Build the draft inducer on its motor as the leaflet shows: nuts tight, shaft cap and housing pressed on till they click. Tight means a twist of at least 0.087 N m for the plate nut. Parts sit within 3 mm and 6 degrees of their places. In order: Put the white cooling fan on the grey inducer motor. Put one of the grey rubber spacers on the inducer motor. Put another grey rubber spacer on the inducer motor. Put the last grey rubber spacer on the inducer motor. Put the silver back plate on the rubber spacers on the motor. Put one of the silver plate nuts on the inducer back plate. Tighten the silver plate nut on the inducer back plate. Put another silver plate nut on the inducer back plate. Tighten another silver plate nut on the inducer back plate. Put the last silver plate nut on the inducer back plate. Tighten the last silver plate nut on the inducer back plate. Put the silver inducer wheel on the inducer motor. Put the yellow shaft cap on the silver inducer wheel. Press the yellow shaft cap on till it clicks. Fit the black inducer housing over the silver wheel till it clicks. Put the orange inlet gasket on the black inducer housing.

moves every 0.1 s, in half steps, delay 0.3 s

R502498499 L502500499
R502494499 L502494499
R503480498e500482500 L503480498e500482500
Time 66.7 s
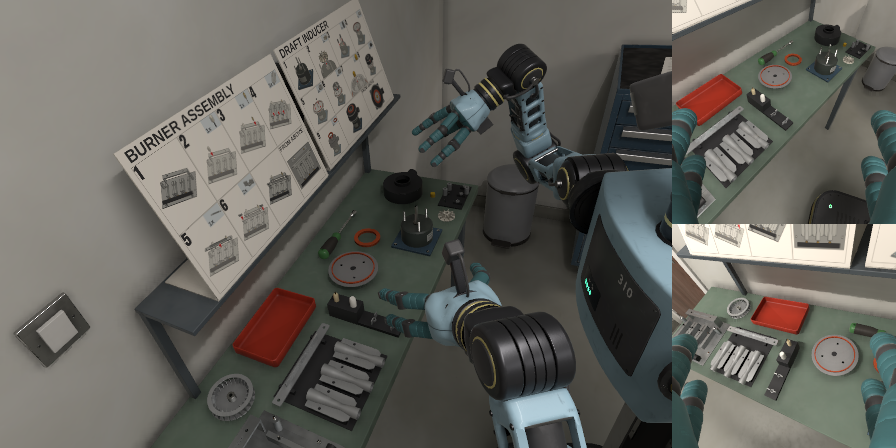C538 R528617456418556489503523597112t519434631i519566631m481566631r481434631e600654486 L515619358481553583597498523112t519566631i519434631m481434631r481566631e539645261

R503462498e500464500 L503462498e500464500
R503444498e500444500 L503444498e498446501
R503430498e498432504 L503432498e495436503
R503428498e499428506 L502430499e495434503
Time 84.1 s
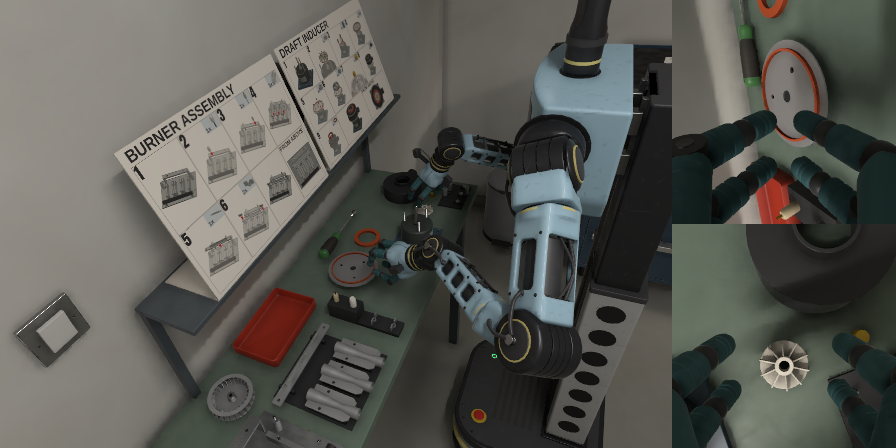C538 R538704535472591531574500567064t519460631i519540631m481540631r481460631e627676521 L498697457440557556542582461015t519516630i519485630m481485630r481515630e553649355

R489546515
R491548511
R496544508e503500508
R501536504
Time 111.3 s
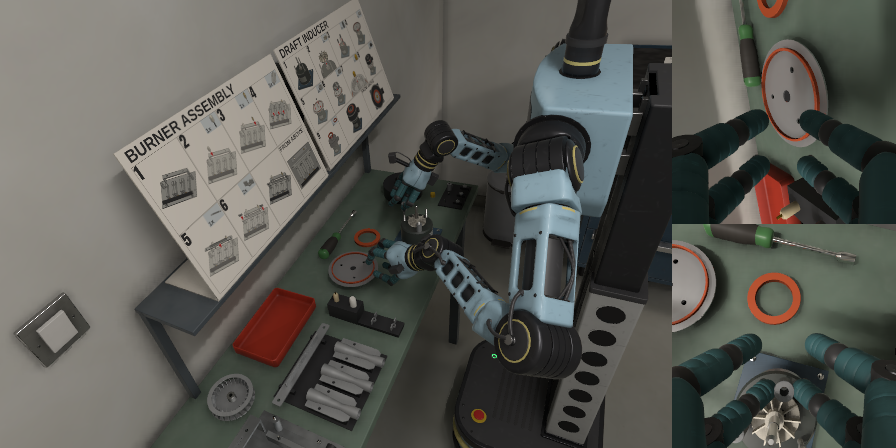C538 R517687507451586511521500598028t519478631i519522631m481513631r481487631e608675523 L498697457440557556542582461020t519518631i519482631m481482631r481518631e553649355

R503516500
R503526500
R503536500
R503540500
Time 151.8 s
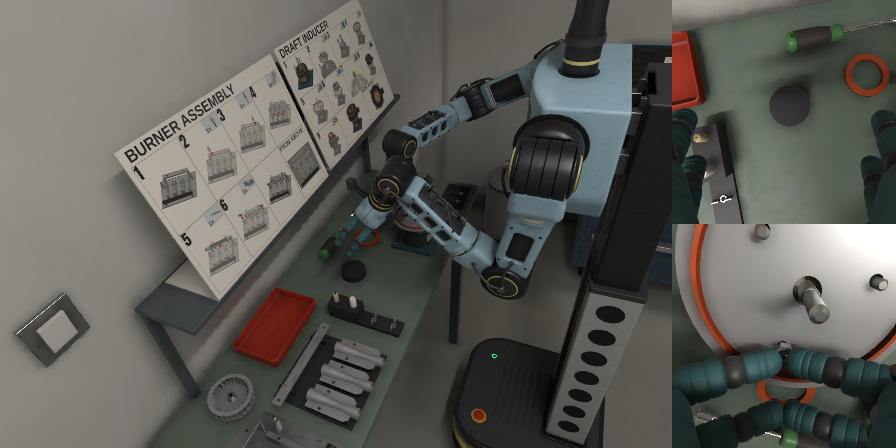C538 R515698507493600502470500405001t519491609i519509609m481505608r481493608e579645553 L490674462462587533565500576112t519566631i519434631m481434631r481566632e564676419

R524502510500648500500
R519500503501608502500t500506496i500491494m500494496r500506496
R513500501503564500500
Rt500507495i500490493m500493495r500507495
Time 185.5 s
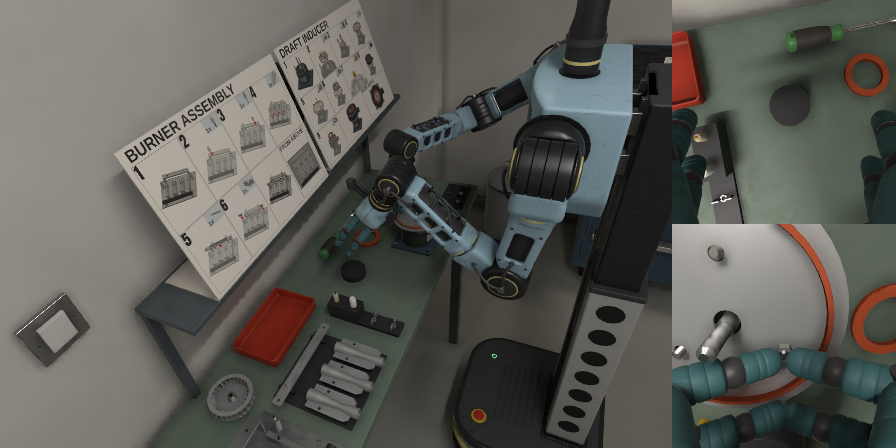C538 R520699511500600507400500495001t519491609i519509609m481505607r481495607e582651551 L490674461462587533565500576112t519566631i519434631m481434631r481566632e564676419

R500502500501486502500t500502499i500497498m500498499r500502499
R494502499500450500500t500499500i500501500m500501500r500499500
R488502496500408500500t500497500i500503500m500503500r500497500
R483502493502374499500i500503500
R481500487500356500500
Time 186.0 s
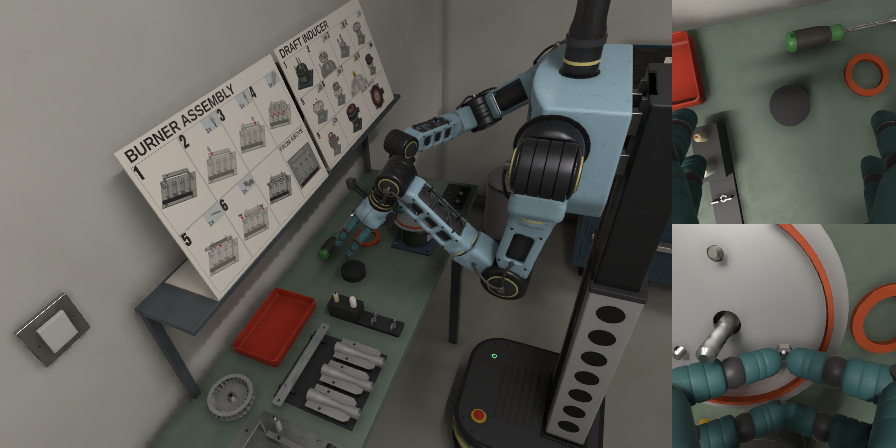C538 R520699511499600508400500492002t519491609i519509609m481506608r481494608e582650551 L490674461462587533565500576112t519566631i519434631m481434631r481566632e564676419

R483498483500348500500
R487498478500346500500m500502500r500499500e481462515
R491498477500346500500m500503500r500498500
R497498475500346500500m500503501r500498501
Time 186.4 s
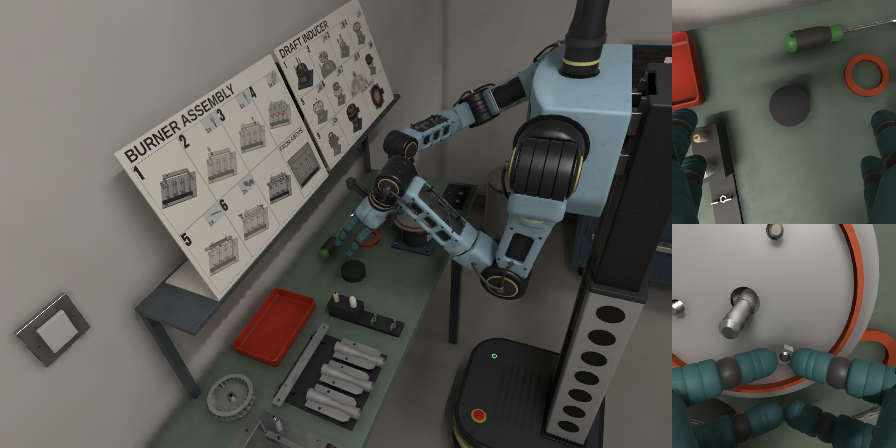C538 R517700510495600506425500434007t519489609i519512609m481508608r481491608e580646553 L490674462462587533565500576112t519566631i519434631m481434631r481566632e564676419

R503498476500346500500r500498501
R506498477500352500500
R507498483500392500500i500499500r500499501
R505498489500438500500
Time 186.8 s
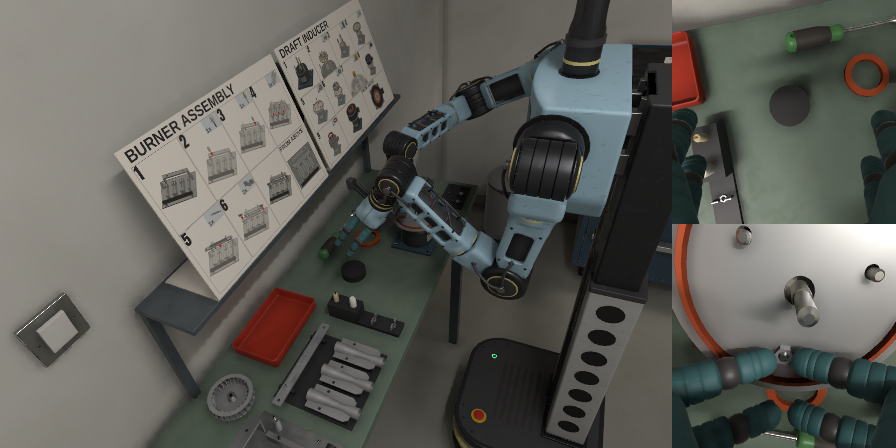C538 R515700506492600500499500400007t519488609i519512609m481511608r481490608e578641555 L490674462462587533565500576112t519566631i519434631m481434631r481566632e564676419

hold
hold
hold
hold
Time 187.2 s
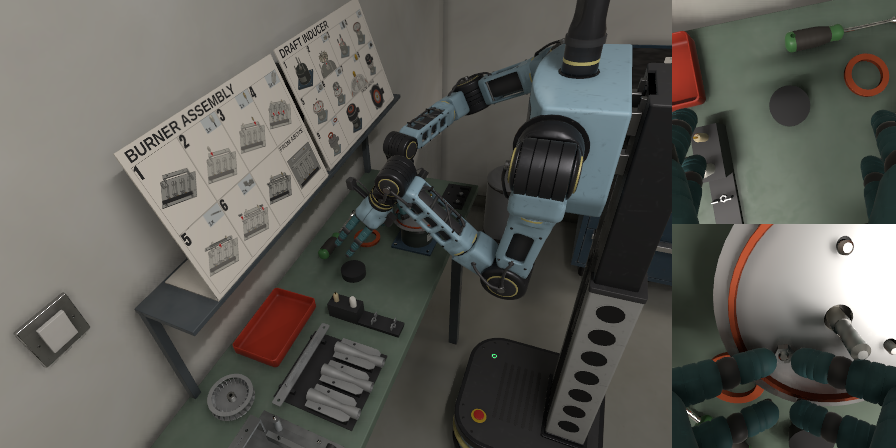C538 R516699503493600496553500415007t519488609i519511609m481511609r481489609e577639556 L490674462462587533565500576112t519566631i519434631m481434631r481566632e564676419

R500498500500504500500t500505500i500495500m500496500r500505500
R501498502500514500500
R499500508500550500500t500505500m500495500r500505500
R498502514498588501500t500499500i500501500m500495500r500504500
R498502518498624501500t500502498i500497497m500498499r500502498
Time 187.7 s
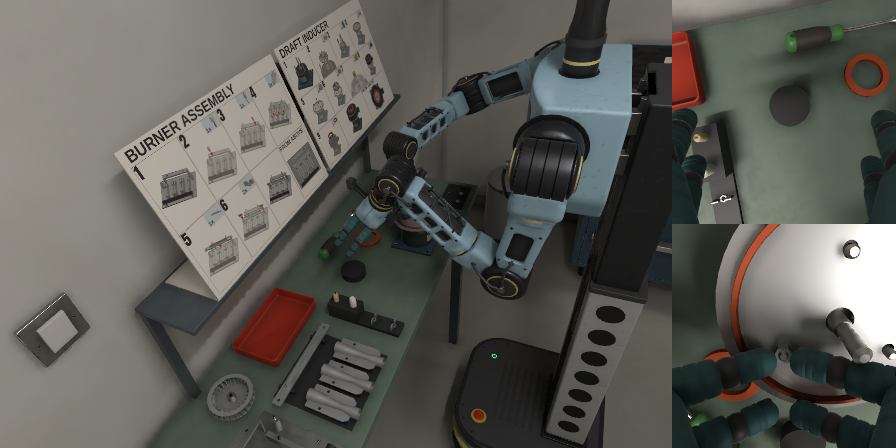C538 R516699503494600496553500415003t519490609i519510609m481510609r481490609e577639556 L490674462462587533565500576112t519566631i519434631m481434631r481566632e564676419

R502502523500644500500t500505496i500492494m500495495r500506495
R506502525500652500500t500508494i500489491m500491491r500510491
R509500523501654502500i500488491e510524490
R515500521501654502500
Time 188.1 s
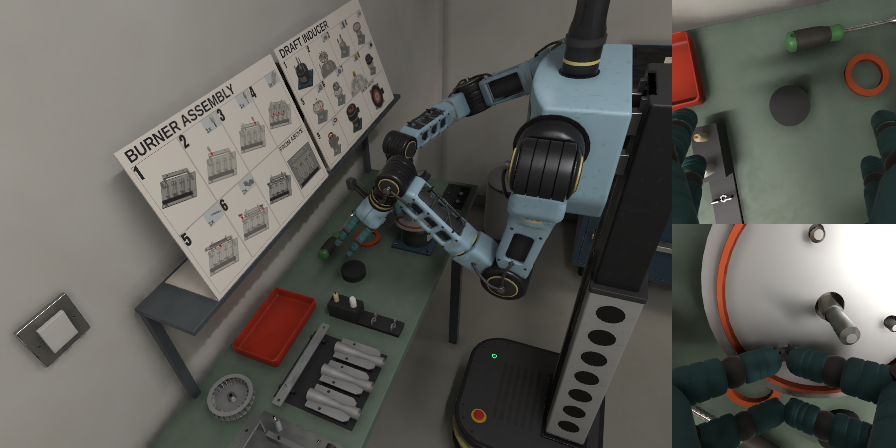C538 R515699505492600499511500401001t519491609i519509609m481507609r481493609e578641555 L490674462462587533565500576112t519566631i519434631m481434631r481566632e564676419

R518500519501654502500
R522500514500656500500
R524500510500648500500
R519500506500608500500
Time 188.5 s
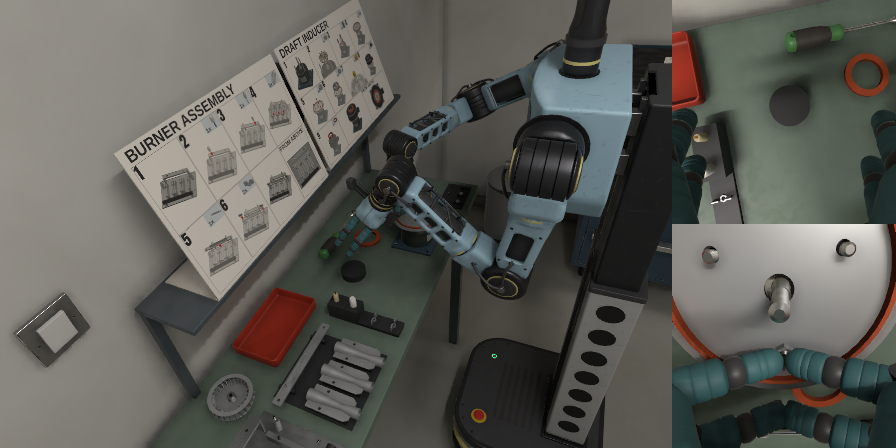C538 R516699509494600505434500425000t519492609i519509609m481506607r481495607e580646554 L490674462462587533565500576112t519566631i519434631m481434631r481566632e564676419

R512500504500562500500
hold
hold
hold
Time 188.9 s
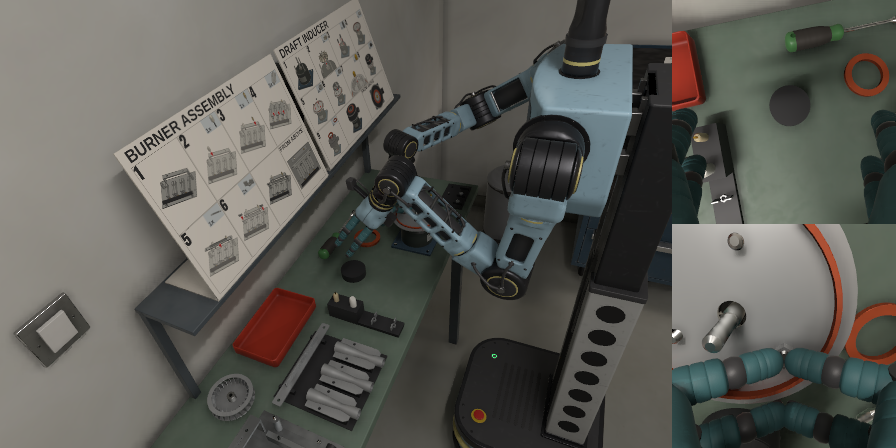C538 R520699511499600507401500488000t519492609i519508609m481506607r481495607e582650551 L490674461462587533565500576112t519566631i519434631m481434631r481566632e564676419

hold
R501500502500496500500t500506496i500491494m500494496r500507495
R500500500500486500500t500502499i500497498m500498499r500502499
R494500499500450500500t500499500i500501500m500501500r500499500
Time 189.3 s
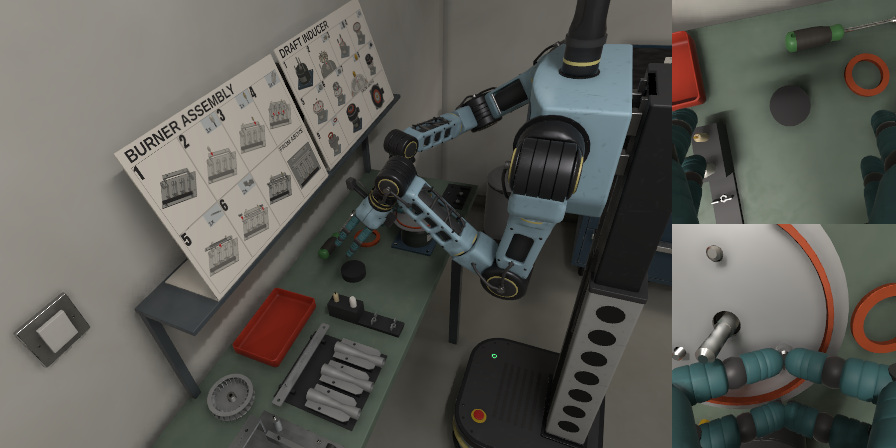C538 R520699511500600507400500495000t519492609i519508609m481506607r481495607e582651551 L490674461462587533565500576112t519566631i519434631m481434631r481566632e564676419

R488500496500410500500t500497500i500503500m500503500r500497500
R483500493500376500500
R481500487500356500500e483462517
R483498483501348502500m500502500r500497500
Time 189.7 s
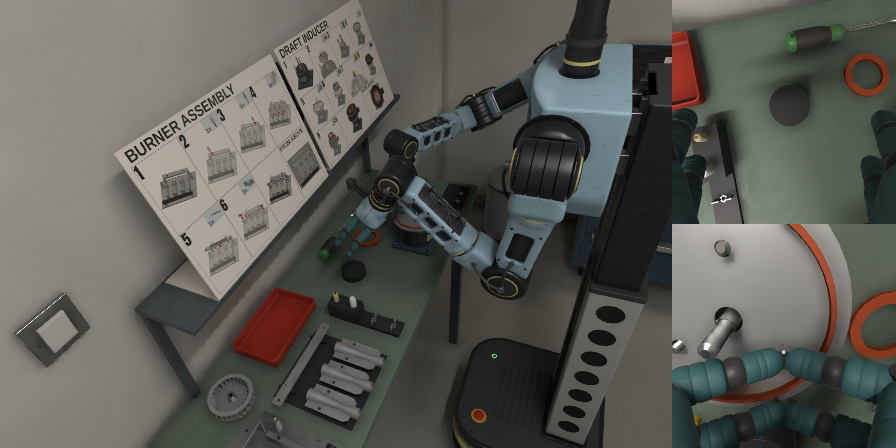C538 R519699511498600507403500475002t519491609i519509609m481507608r481493608e582649552 L490674462462587533565500576112t519566631i519434631m481434631r481566632e564676419

R487498478501346502500
R493498476500346500500m500502501
R497498475500346500500r500498501
R502498474500346500500
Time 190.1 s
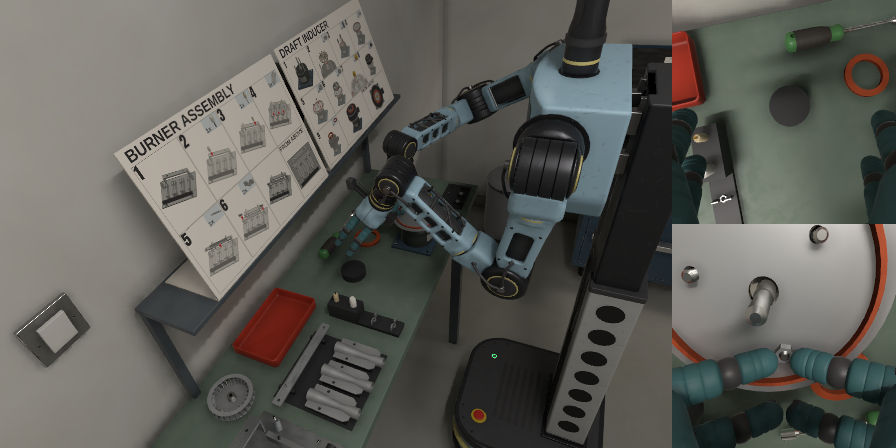C538 R516699508493600504449500414006t519489609i519511609m481510608r481490608e579644554 L490674462462587533565500576112t519566631i519434631m481434631r481566632e564675419

R506500477500354500500m500501501
R506498484500392500500
R505498489
R504498495500474500500
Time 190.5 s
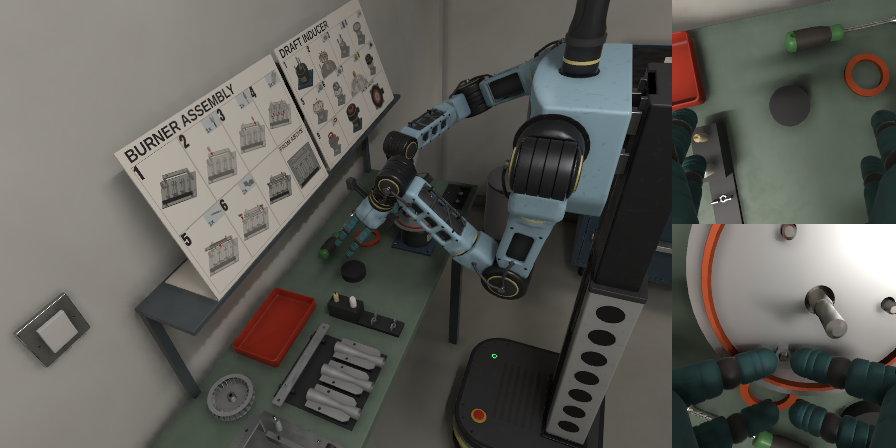C538 R515699504492600498529500404006t519489609i519511609m481511608r481489609e577640556 L490674462462587533565500576112t519566631i519434631m481434631r481566632e564675419

R503500498
hold
hold
Rt500505500i500495500m500495500r500505500
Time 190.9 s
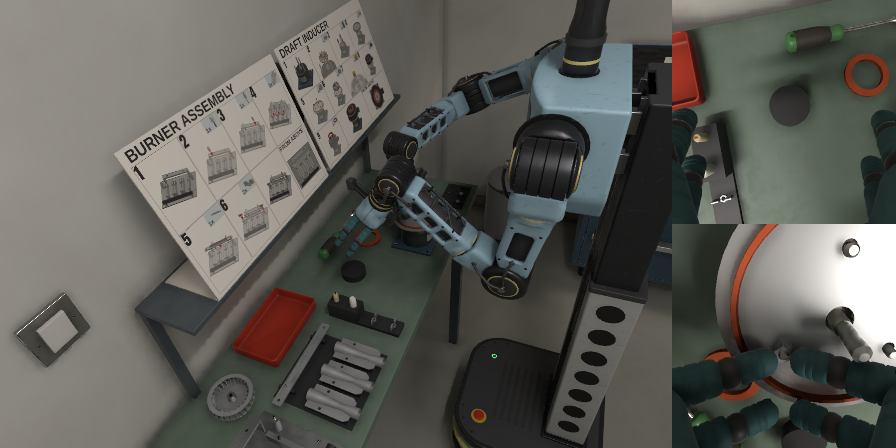C538 R516699503493600496554500416006t519489609i519511609m481511609r481489609e577638556 L490674462462587533565500576112t519566631i519434631m481434631r481566632e564675419

hold
Rt500505500
Rt500501500i500499500
R502502499t500504496i500494495m500495496r500505496
Rt500508493i500488490m500489491r500511491
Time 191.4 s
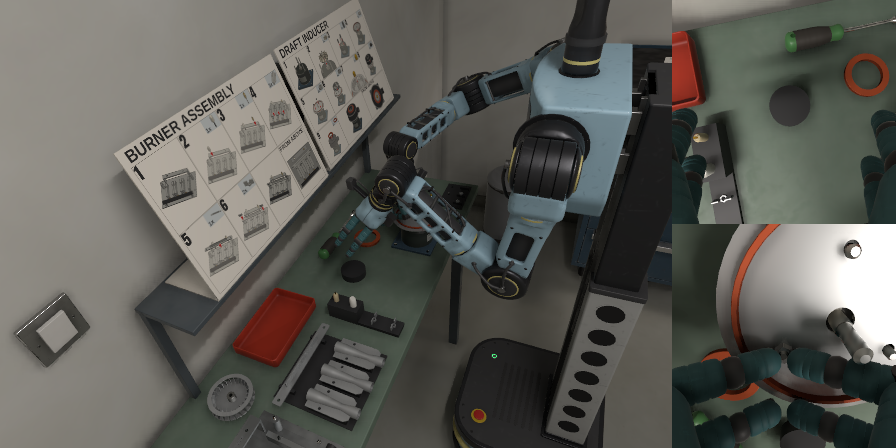C538 R516699503493600496554500416001t519492609i519509609m481508609r481492609e577638556 L490674462462587533565500576112t519566631i519434631m481434631r481566632e564675419

Rt500511490i500484485m500486486r500514486
Ri500484486m500487488r500513488
R502502499500506500500
R499502506500538500500
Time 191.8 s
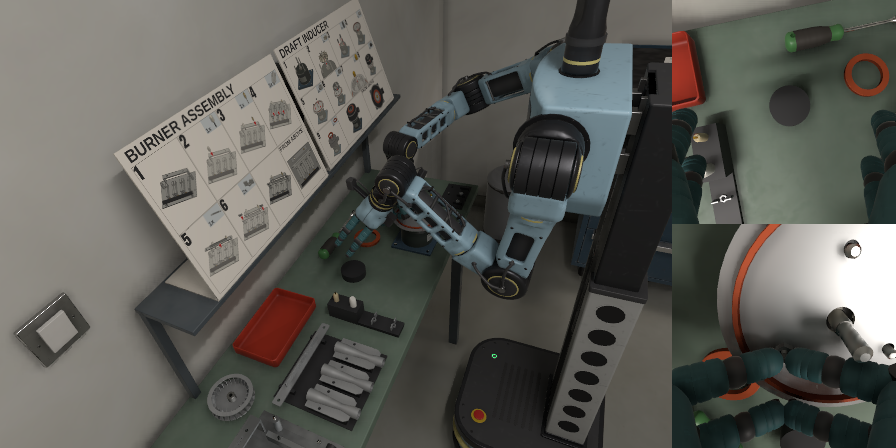C538 R516699503493600496554500416000t519492609i519509609m481505608r481495608e577638556 L490674462462587533565500576112t519566631i519434631m481434631r481566632e564675419

R498502511500576500500
R497502517500608500500
R499502520498624501500e508516497
R502502520498628501500
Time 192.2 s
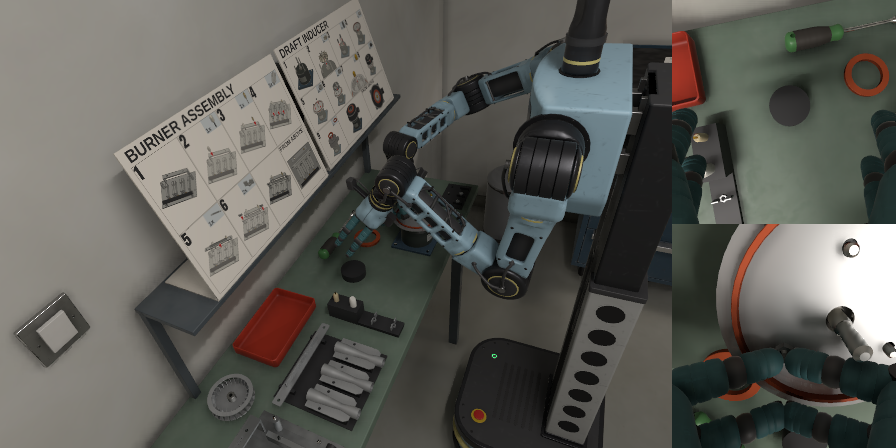C538 R516699504493600497547500412000t519492609i519508609m481505607r481495607e577639556 L490674462462587533565500576112t519566631i519434631m481434631r481566632e564675419

R507500520501628502500
R507500517501616502500
R509500513501600502500
R511502512500588500500
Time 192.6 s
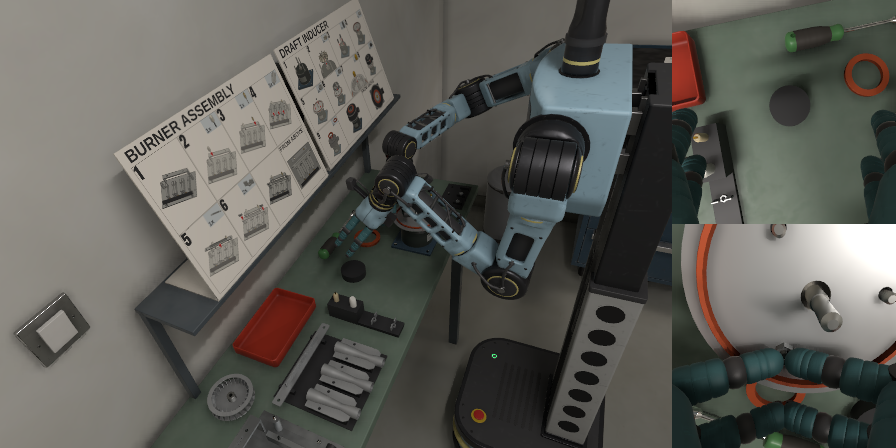C538 R515699507492600501485500401000t519492609i519509609m481505607r481495607e578642555 L490674462462587533565500576112t519566631i519434631m481434631r481566632e564676419

R511502509500580500500
R511502509500578500500
R512500506500578500500
R512500506500578500500
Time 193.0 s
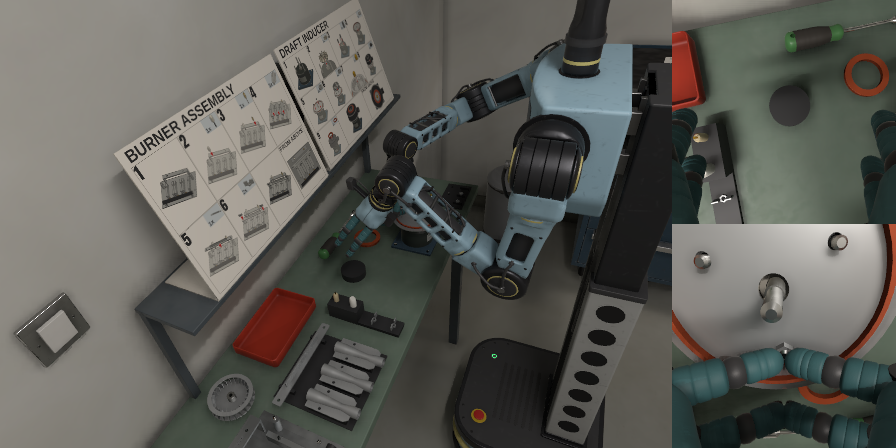C538 R516699509494600505435500424000t519492609i519509609m481505607r481495607e580645554 L490674462462587533565500576112t519566631i519434631m481434631r481566632e564676419

R513500505500578500500
R515500504501576502500
R514500502503572500500
R511500502502554499500
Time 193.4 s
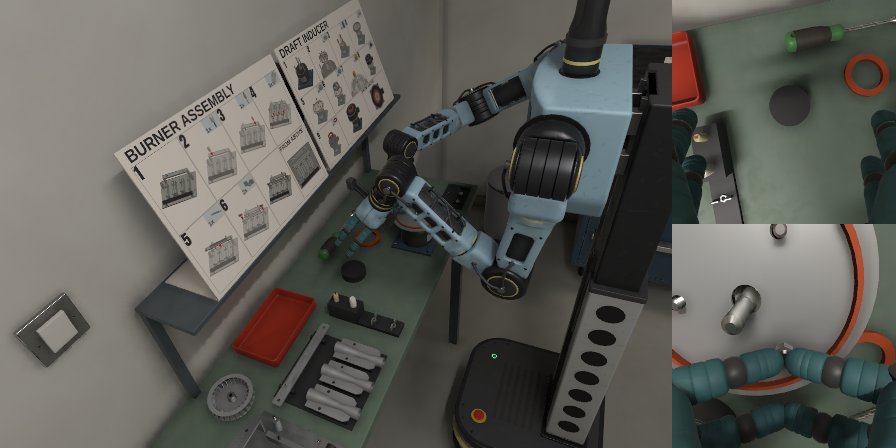C538 R518699511497600507410500457000t519492609i519508609m481505607r481495607e581648552 L490674462462587533565500576112t519566631i519434631m481434631r481566632e564676419

hold
hold
hold
hold
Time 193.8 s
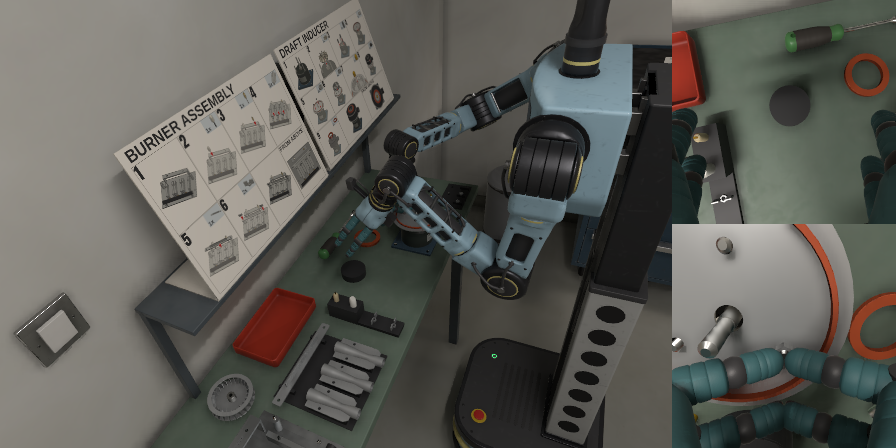C538 R520699511499600508400500492000t519492609i519509609m481505607r481495607e582650551 L490674462462587533565500576112t519566631i519434631m481434631r481566632e564676419

hold
Rt500506496i500491494m500493495r500507495
R500500500501494502500t500499500i500499500m500500501r500500499
R497500500501480502500t500498500i500502500m500502500r500498500
R494500499500462500500t500495500i500505500m500504500r500496500
R493500497500448500500t500494500i500507500m500506499r500494500
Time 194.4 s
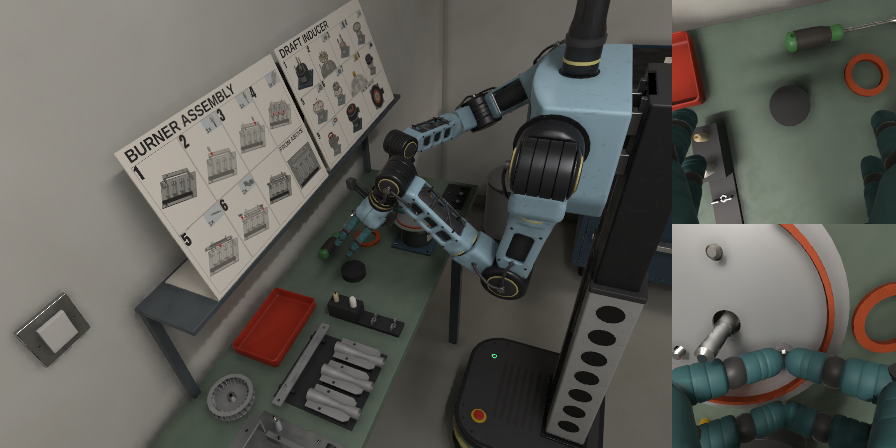C538 R520699511500600508400500495000t519492609i519509609m481505608r481494607e582650551 L490674461462587533565500576112t519566631i519434631m481434631r481566632e564676419

R493498497500442500500i500504500m500506500r500495501
R495498496500456500500t500498500i500502500m500505501r500496501
Rr500497501
Rr500498501
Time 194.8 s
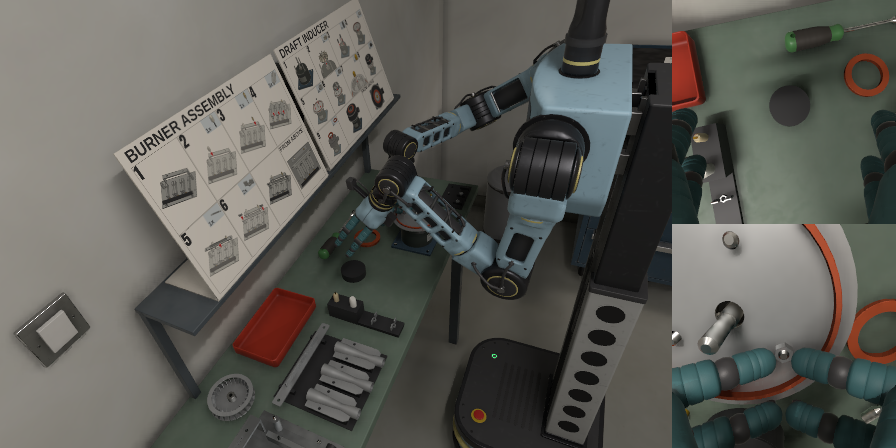C538 R519699511498600508404500472011t519486609i519514609m481511607r481489608e581649552 L490674462462587533565500576112t519566631i519434631m481434631r481566632e564676419

R502498499m500501501
hold
hold
R500498500498496501500t500501499i500498499m500498499r500502499
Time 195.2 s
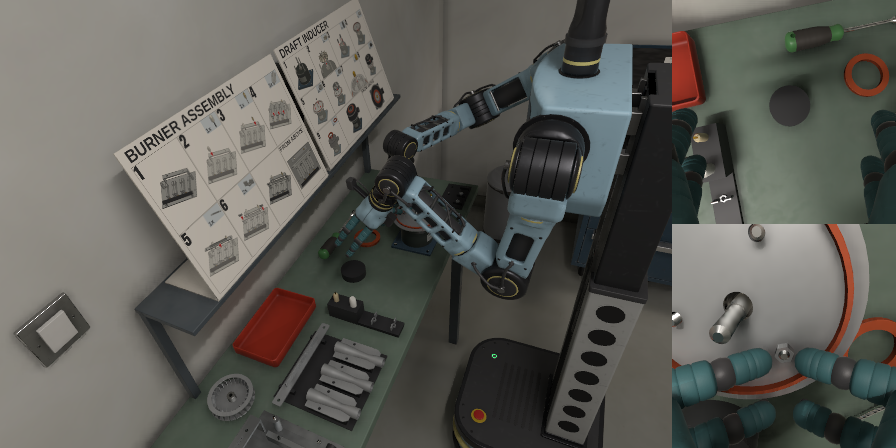C538 R518699511497600508408500461012t519486609i519514609m481514609r481486609e581648552 L490674462462587533565500576112t519566631i519434631m481434631r481566632e564676419

R499500498498486501500t500504497i500493496m500494496r500506496
R495500496500456500500t500502499i500497498m500497498r500503498e492484510
R491500491500422500500t500505498i500493496m500493496r500507496
R489498488500392500500t500500501i500499501m500499501r500501501
R489498484500380500500t500503499i500495498m500495498r500505498
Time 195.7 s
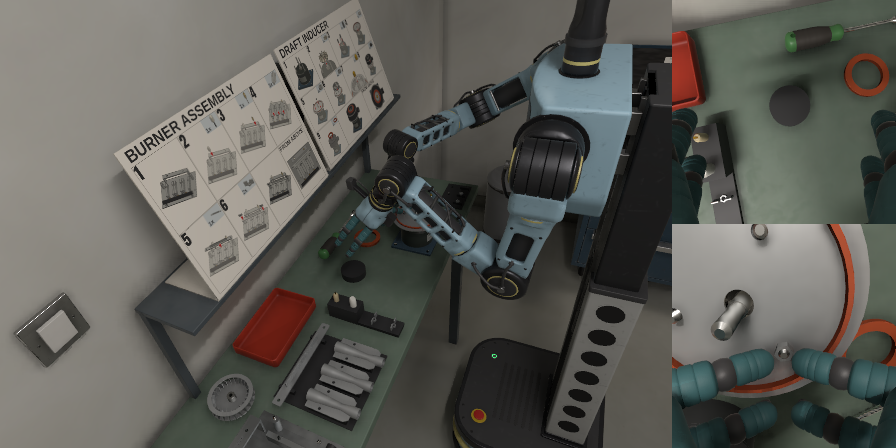C538 R518699510496600507411500455005t519488607i519510607m481510607r481490607e581648552 L490674462462587533565500576112t519566631i519434631m481434631r481566632e564676419

R494498487500408500500t500498502i500504503m500504503r500496503
R497498492500446500500i500504503r500496503
R500500497500478500500t500498502m500504503
hold
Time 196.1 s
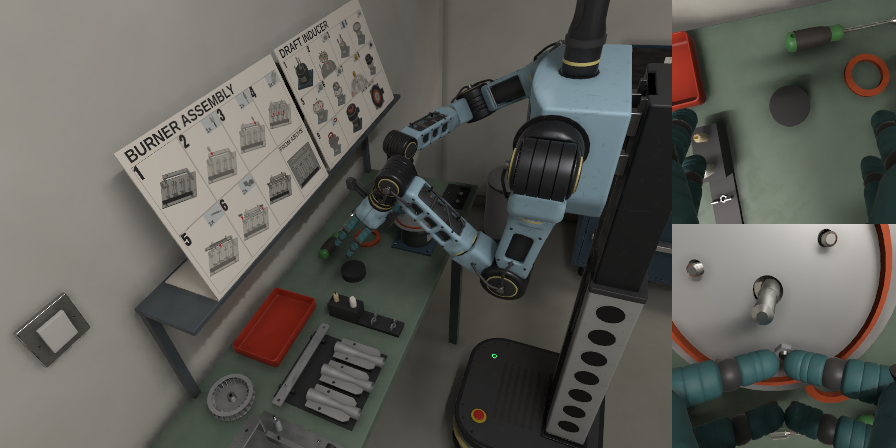C538 R516699508493600504450500414000t519490607i519507606m481507606r481493606e579644554 L490674462462587533565500576112t519566631i519434631m481434631r481566632e564676419

hold
hold
Rt500505500i500495500m500495500r500505500
hold
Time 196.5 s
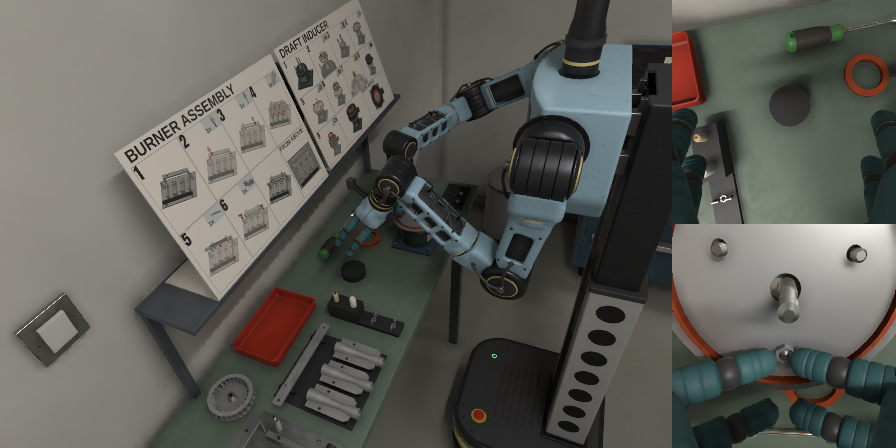C538 R516699508493600503458500409007t519488609i519511609m481511609r481489609e579643555 L490674462462587533565500576112t519566631i519434631m481434631r481566632e564676419

Rt500505500i500495500m500495500r500505500
Rt500501500i500499500
Rt500503497i500495496m500496497r500504497
Rm500496496r500504496
Rt500505497i500493495m500494496r500506496
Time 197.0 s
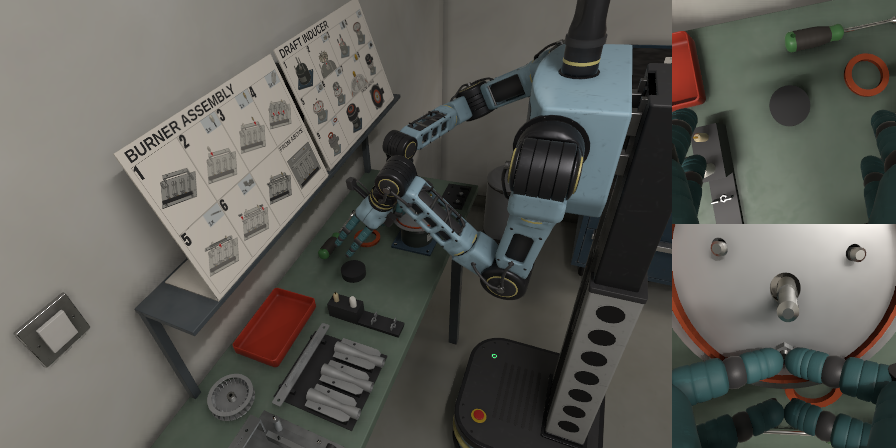C538 R516699508493600503458500409000t519492610i519509610m481507609r481493609e579643555 L490674462462587533565500576112t519566631i519434631m481434631r481566632e564676419

Rt500505497i500492495m500494496r500506496
Rm500494496r500506496
Rt500506496i500491494m500494495
R502502499500504500500m500493495r500507495
R505502504500530500500i500490493
R507500507500560500500t500507495i500489492m500492494r500508494
R510502510500586500500
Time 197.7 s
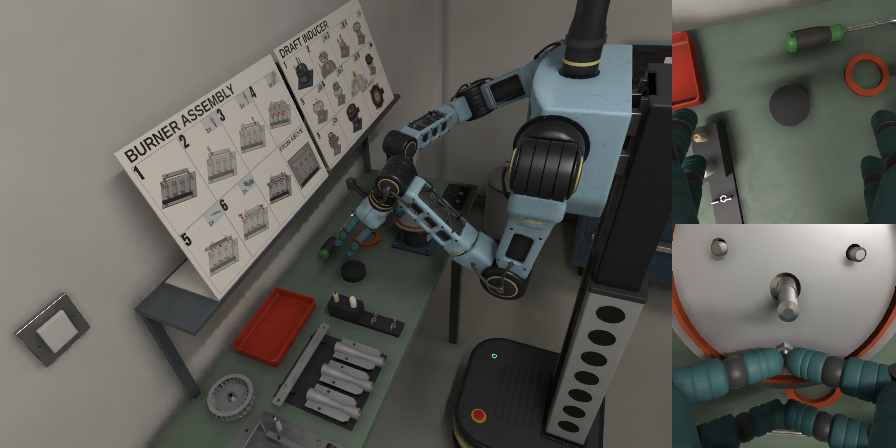C538 R516699508493600503458500409000t519492609i519509609m481505608r481494608e579643555 L490674462462587533565500576112t519566631i519434631m481434631r481566632e564676419

R512502511501598502500t500508494i500488491m500491493r500509493
R514500510501604502500
R516500509501604502500i500487490m500490492r500510492
R517502507500604500500e509520489
